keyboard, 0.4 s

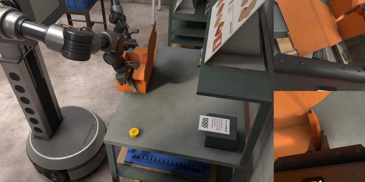R -44 880 981, 42 90 -10, -21 0 -98, 9. L -54 929 1302, 36 45 -82, -69 -46 -56, 0. Base. Camera 1725, -3 67 74, 100 4 0

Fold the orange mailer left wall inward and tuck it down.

R> x9 L> a3 r33 s2 j1 z15
